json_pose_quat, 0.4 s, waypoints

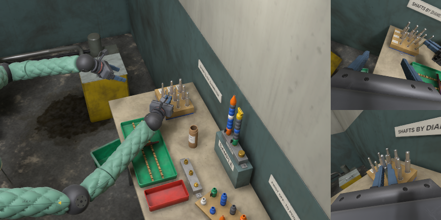R 863 551 134, 36 92 -15, 93 -36 0, 11. L 616 679 188, 73 30 -61, 41 -91 4, 90. Base. Camera 861 -854 1459, -1 71 -71, 100 -1 -2
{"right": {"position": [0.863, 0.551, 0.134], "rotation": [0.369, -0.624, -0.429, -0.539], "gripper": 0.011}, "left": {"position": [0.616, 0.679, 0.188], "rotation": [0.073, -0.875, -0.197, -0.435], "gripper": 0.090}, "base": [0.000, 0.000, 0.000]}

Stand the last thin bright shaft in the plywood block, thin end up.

{"right": {"position": [0.863, 0.550, 0.123], "rotation": [0.368, -0.623, -0.425, -0.544], "gripper": 0.000}}
